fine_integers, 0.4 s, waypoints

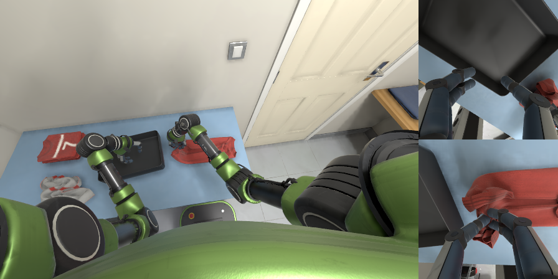R 489 112 921, 0 8 -100, 0 -100 -8, 0, tips 0 -5 145, 12 7 146, -12 7 146. L 445 330 972, 0 -1 -100, 65 -76 1, 45, tips 0 31 146, 12 -30 147, -12 -30 147. Base. Head -8 62. Camera 97 -8 1703, 46 -7 -88, -14 -99 0
48931,11212,92078,-30616,-63,8,0,0,-492,14548,1151,682,14647,-1152,677,14605,44550,33046,97183,29434,10772,19,4452,0,3139,14568,1151,-3049,14651,-1152,-2997,14654,0,0,0,-1415,10826

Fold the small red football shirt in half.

49045,10590,92678,-30721,-57,-7,7,0,2515,12526,1151,-1688,13367,-1152,-1585,13383,44631,33074,97229,29434,10771,21,4492,0,3083,14487,1151,-3110,14640,-1151,-3022,14680,19,39,-5,-1416,10817
